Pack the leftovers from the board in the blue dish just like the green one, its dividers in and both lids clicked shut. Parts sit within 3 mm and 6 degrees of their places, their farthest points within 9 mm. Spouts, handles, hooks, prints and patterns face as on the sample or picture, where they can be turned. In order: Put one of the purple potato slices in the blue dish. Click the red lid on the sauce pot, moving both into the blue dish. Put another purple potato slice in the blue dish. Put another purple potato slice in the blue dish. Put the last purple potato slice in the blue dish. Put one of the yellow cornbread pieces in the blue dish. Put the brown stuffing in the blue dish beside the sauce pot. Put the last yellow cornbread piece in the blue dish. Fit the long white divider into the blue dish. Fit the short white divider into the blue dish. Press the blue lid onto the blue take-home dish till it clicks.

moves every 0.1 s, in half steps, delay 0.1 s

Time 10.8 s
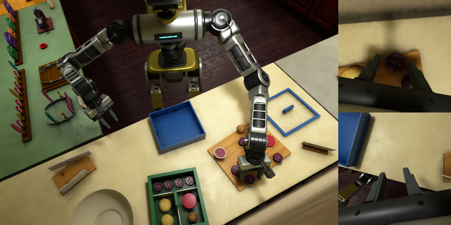C558 R418701361527594479437500422036e363673427 L564731305504594466401500488058e576681394

L500504500
hold
hold
L500500500500500500476
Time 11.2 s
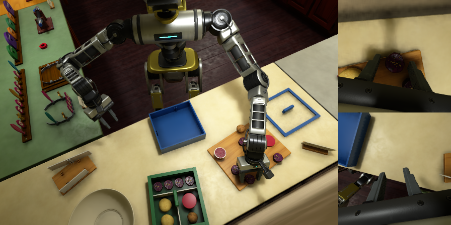C558 R418701361527594479437500422036e363673427 L564732305504594466401500488058e576681394

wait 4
L500498500500500500496
hold
hold
hold
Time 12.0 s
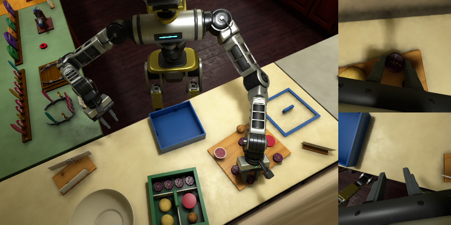C558 R418701361527594479437500422036e363673427 L564732305504594466401500488037e576681394

L498472500500508500500
L494444504500516500500
L485430517500526500500
L472436532500534500500e527494516
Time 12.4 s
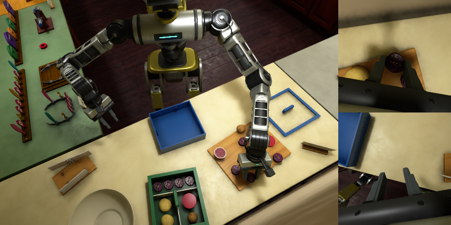C558 R418701361527594479437500422036e363673427 L562722307501594466400500499037e580678395

L459450545500538500500
L448470558500538500500
L439486569502538502500
L430494577502538502500
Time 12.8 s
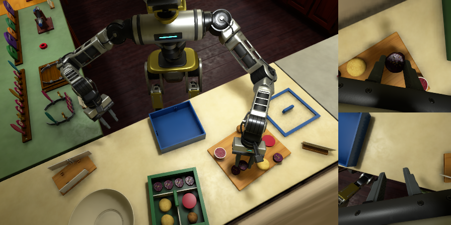C558 R418701361527594479437500422036e363673427 L552714319491594467404500527037e586679401

L426500584500538500500
L426502586500540500500
L426502586502540502500
L424502586502538502500
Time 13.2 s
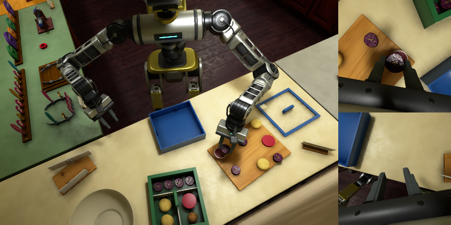C558 R418701361527594479437500422036e363673427 L536714337482594470416500554037e590682407

L424502586502538500500
L426502586502538500500
L426502586502538500500
L428502584500538502500
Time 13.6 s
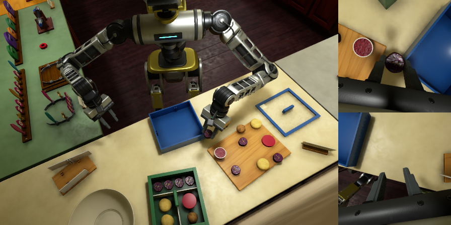C558 R418701361527594479437500422036e363673427 L520714355475594477434500575037e589684409

L435504575500538502500
L447508564502536500500
L460516549502528500500
L470522534500520500500
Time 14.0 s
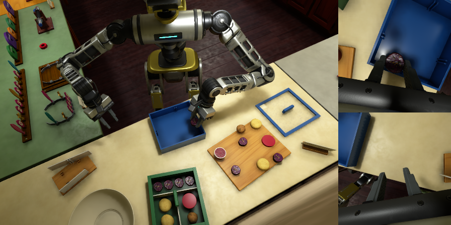C558 R418701361527594479437500422036e363673427 L508716369470594485455500589037e586687408

L485516519
hold
L500500500
L500500498
L500504498500500500508
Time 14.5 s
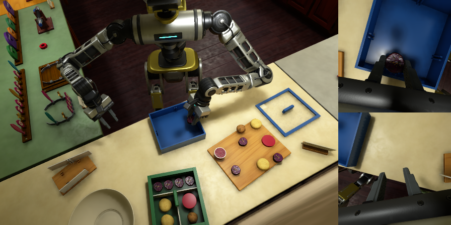C558 R418701361527594479437500422036e363673427 L506718372469594486459500591037e585688409

L498522498e497512510
L498542498500502500500e495518518
L498556500
L500558500
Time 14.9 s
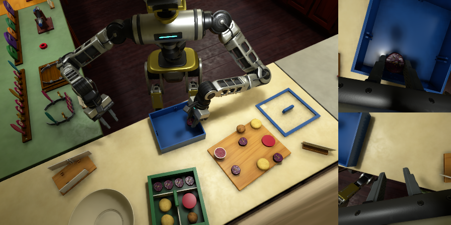C558 R418701361527594479437500422036e363673427 L506726371469594486460500592037e585691412

L502546500
L502530500
L500516500
L500508500500500500510
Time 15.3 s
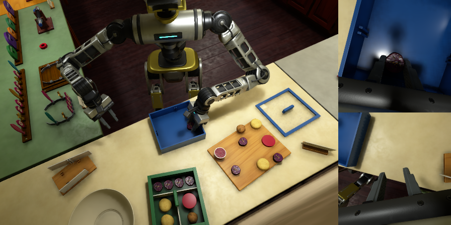C558 R418701361527594479437500422036e363673427 L506734371469594486460500591037e585693414

L500504500500500500507
hold
L500500500
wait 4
L500472500500498500500
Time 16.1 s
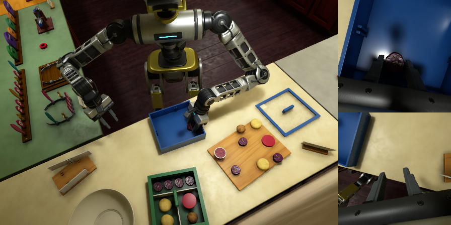C558 R418701361527594479437500422036e363673427 L506734371469594486460500591044e585693414

L502444500500494500500
L512428495500482500500
L525426492500470500532
L543436487500464500500
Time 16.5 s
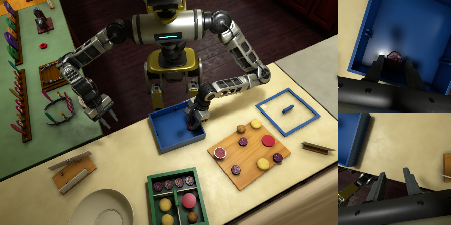C558 R418701361527594479437500422036e363673427 L507722371470594483451500587045e586690411

L557452482500464500500
L575472478500464500500
L588486475500464500500
L598494473500464500500
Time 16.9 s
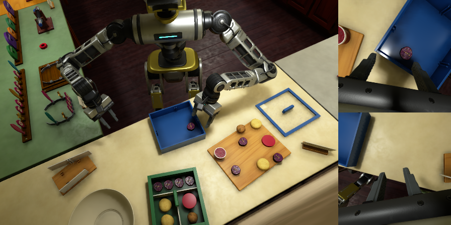C558 R418701361527594479437500422036e363673427 L521713367476594476429500571076e595684416

L602498472500466500500
L604500472500466500500
L604502472500464500500
L604502472500464500500
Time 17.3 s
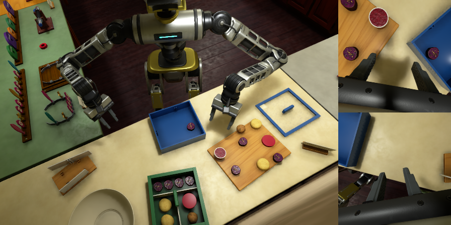C558 R418701361527594479437500422036e363673427 L543713361482594470413500550076e605675427

L604500472500464498500
L604500472500466498500
L604500472500466500500
L604500474500464500500
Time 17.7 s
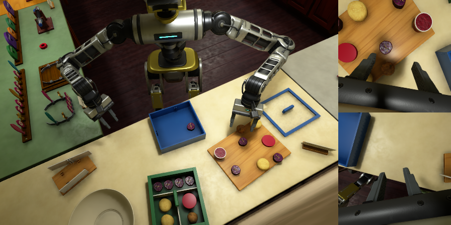C558 R418701361527594479437500422036e363673427 L566713355491594467403500526076e610667434

L600500475500464500500
L589504477500464500500
L577508482500466500500
L559516486500474498500
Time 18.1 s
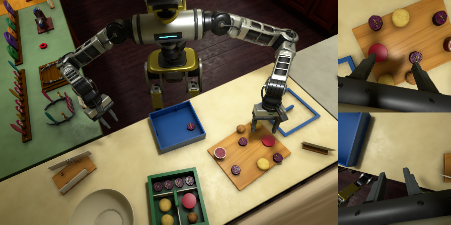C558 R418701361527594479437500422036e363673427 L586713350500594466400499499076e611664436

L539522491500484498500
L520518495
hold
L500500500500500500500
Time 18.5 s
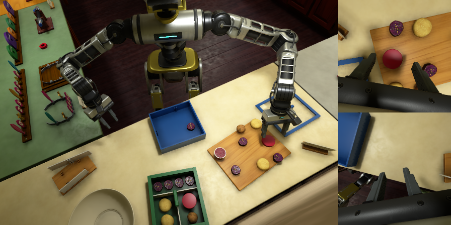C558 R418701361527594479437500422036e363673427 L594717348504594466401500489076e611665436

hold
L498504500
L498528500
L496554502
L498564502
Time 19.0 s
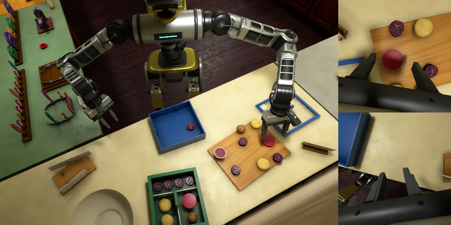C558 R418701361527594479437500422036e363673427 L593721348504594466401500489076e610667436

L500558500
L500540500
L500524500
L500512500
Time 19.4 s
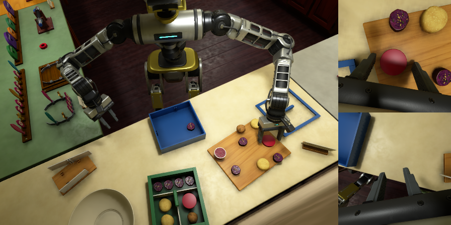C558 R418701361527594479437500422036e363673427 L593731348504594466401500489076e609671436

hold
hold
hold
L500498500500500500492
hold
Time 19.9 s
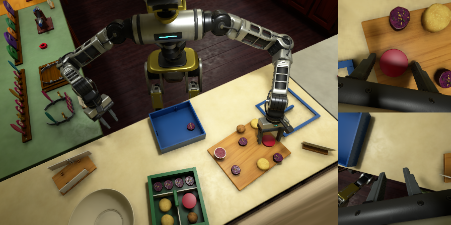C558 R418701361527594479437500422036e363673427 L593732348504594466401500489070e609671436

L500500500500500500492
hold
L500500500500498500492
hold
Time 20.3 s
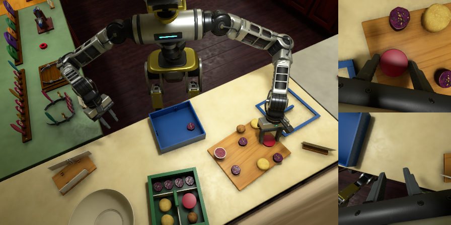C558 R418701361527594479437500422036e363673427 L593732348504594466401500489057e609671436

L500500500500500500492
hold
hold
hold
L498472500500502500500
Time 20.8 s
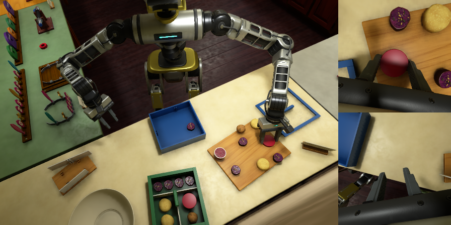C558 R418701361527594479437500422036e363673427 L593732348504594466401500488056e609671436

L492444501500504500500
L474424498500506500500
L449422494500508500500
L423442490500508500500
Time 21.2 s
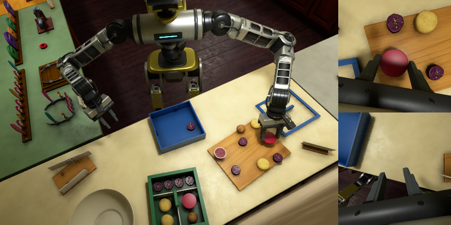C558 R418701361527594479437500422036e363673427 L589720348503594466400500492057e610668435

L403468489500508500500
L395486488500508500500
L395496488500508500500
L393500488500508500500
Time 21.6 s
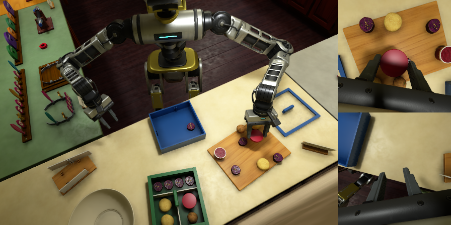C558 R418701361527594479437500422036e363673427 L569713345501594466400500498056e603676424

L393502488500508500500
L395504488500508500500
L401508489500508500500
L425516492500506502500
